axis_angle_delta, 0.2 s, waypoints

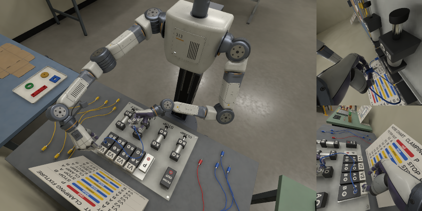R 685 -165 150, -30 17 -94, 49 87 0, 20, tips 15 22 125, 15 72 125, 7 44 74, -10 41 66, -22 40 59. L 531 -72 104, 96 7 -26, -7 100 0, 1, tips 20 -36 106, 19 -60 107, 6 -46 62, -10 -44 55, -22 -43 50. Base. Camera 814 210 897, -51 -26 -82, -50 87 3

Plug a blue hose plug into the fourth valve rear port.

right position: 0.0 0.0 0.0; thumb: 0.0 0.0 0.0; index: 0.0 0.0 0.0; middle: 0.0 0.0 0.0; ring: 0.0 0.0 0.0; little: 0.0 0.0 -0.1
left position: 0.0 0.0 -0.3; gripper: 0.0; thumb: 0.0 -1.0 -0.5; index: 0.1 1.0 -0.5; middle: 0.0 0.0 -0.1; ring: 0.0 0.1 0.0; little: 0.0 0.0 0.0
base: 0.0 0.0 0.0
